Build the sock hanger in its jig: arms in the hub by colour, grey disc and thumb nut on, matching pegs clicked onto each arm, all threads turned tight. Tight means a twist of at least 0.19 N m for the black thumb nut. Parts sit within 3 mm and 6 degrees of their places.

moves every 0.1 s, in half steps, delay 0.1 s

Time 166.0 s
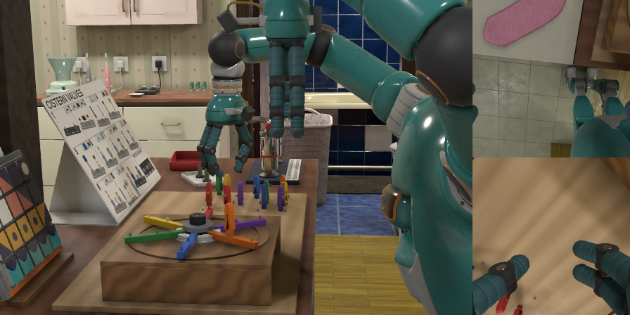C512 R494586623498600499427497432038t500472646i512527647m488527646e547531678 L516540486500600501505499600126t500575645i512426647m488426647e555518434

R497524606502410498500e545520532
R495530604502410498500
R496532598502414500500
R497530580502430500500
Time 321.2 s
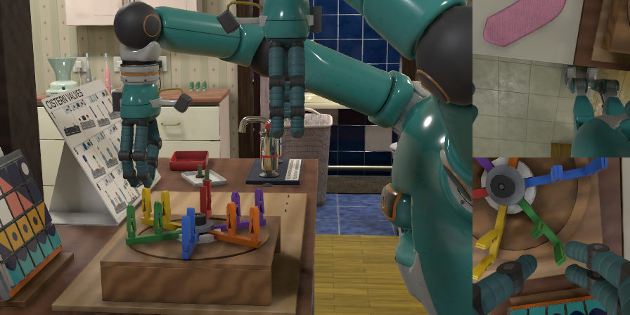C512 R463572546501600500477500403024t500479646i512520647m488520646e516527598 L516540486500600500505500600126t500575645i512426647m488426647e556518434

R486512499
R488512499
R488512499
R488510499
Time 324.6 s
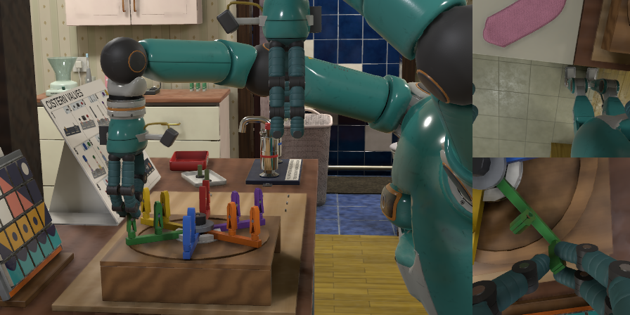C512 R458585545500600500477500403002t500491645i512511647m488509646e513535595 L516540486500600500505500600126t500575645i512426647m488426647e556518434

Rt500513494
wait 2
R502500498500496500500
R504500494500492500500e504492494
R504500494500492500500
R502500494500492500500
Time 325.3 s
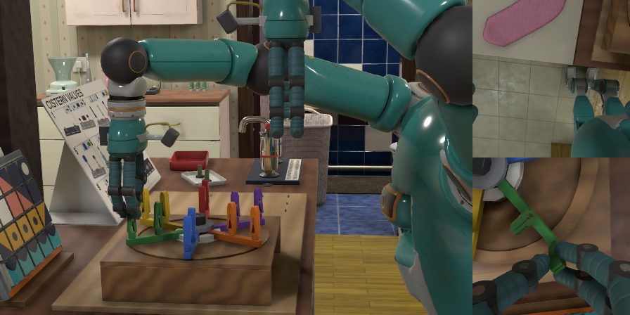C512 R458585545500600500481500402002t500491645i512511647m488509646e513535595 L516540486500600500505500600126t500575645i512426647m488426647e556518434

R502500496500494500500
R502500496500496500500
hold
hold
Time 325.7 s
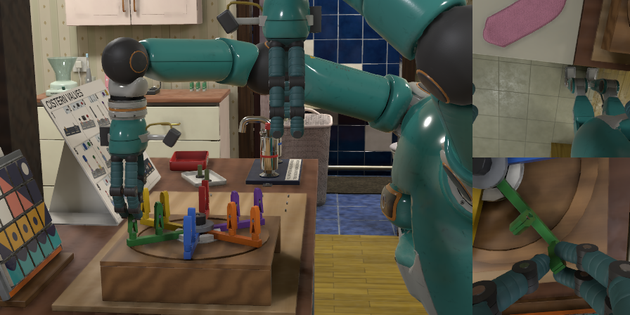C512 R458585544500600500485500401002t500491645i512511647m488509646e514534594 L516540486500600500505500600126t500575645i512426647m488426647e556518434

R500500502500502500500
R498500502500504500500
R498500502
hold
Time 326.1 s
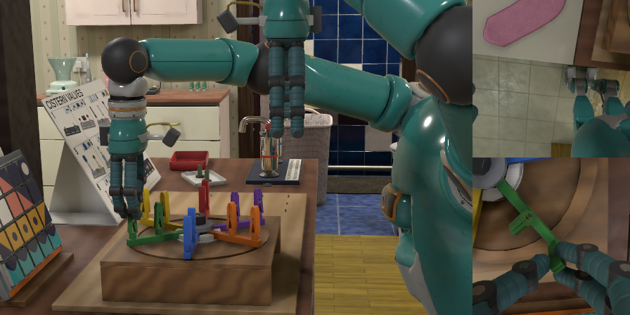C512 R458585544500600500483500401002t500491645i512511647m488509646e514534594 L516540486500600500505500600126t500575645i512426647m488426647e556518434

hold
R500504502t500507497i500494498m500496499
R500508500t500499500i500499500m500499500
R500510500t500498500i500501500m500501500
Rt500498500i500503500m500503500
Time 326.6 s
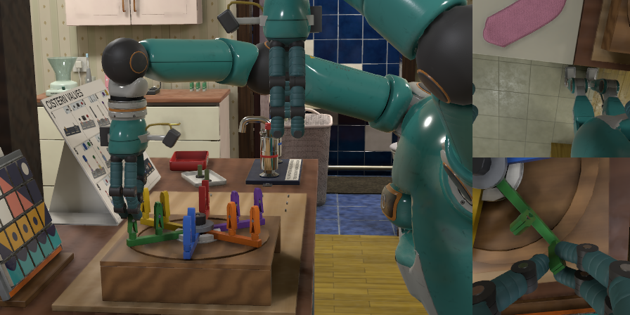C512 R458585544500600500483500401004t500490646i512511647m488509646e514534594 L516539486500600500505500600126t500575645i512426647m488426647e556518434

Rt500497500i500504500m500505500
R500494500t500491500i500508500m500509500
R500466500t500483500i500515500m500516501
R504438500t500478500i500521500m500523501
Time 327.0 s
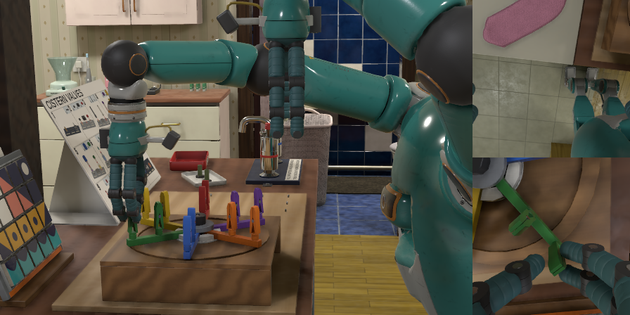C512 R458585544500600500483500401017t500483646i512517647m488516646e513535594 L516540486500600500505500600126t500575645i512426647m488426647e556518434

R524434501t500475500i500525500m500526501
R548440506t500474500i500527500m500528500
R575446511500502500500t500473499i500528499m500528499e513434571
R593448514t500472499i500524500m500528499
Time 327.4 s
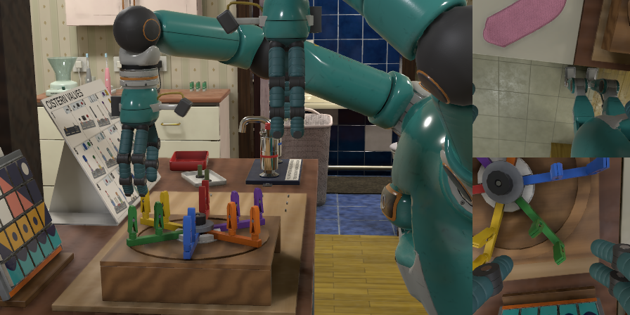C512 R465571545500600500483500401077t500453646i512547648m488547648e515528597 L516540486500600501505499600126t500575645i512426647m488426647e556518434

R609450515500504500500t500476499i500522499m500519500
R617452515t500484499m500514499
R619458515500502498500t500494499i500507499e533450559
R615464515t500499500e534454549
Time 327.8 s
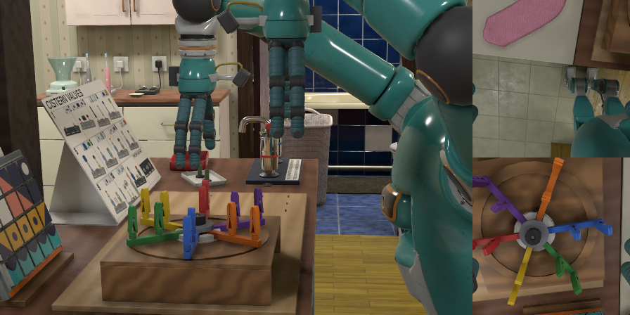C512 R489561548499600500481500402126t500425645i512573647m488572647e521514614 L516540486500600501505499600126t500575645i512426647m488426647e556518434

R597478512500502498500i500501500e528468539
R570494509500502498500e517482525
R538504504
R512502501
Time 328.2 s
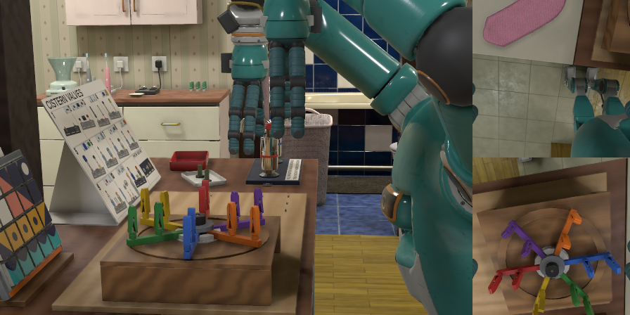C512 R507557551499600500480500402126t500425645i512574646m488574646e527507623 L516540486500600501505499600126t500575645i512426647m488426647e555518434

R502502500
hold
hold
hold
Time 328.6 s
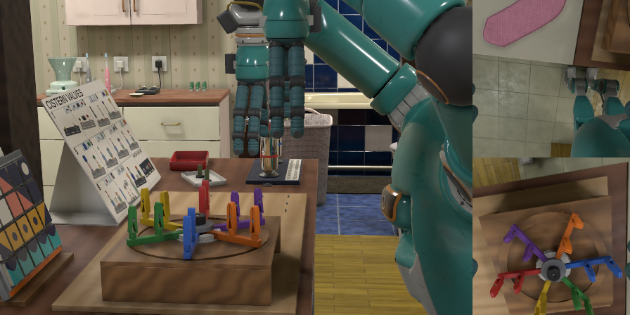C512 R508558551500600500480500402126t500425645i512574646m488574646e527507623 L516540486500600501505500600126t500575645i512426647m488426647e555518434

hold
hold
hold
hold
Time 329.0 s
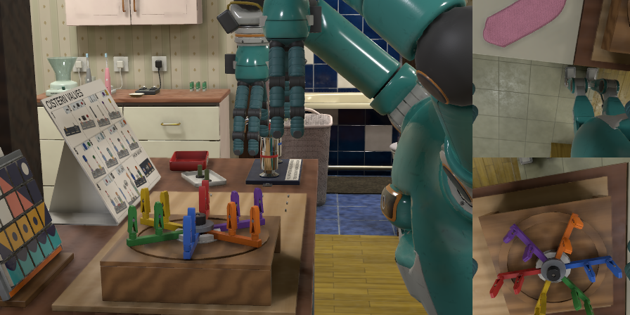C512 R508558551500600500480500402126t500425645i512574646m488574646e527507623 L516540486500600500505500600126t500575645i512426647m488426647e555518434

done
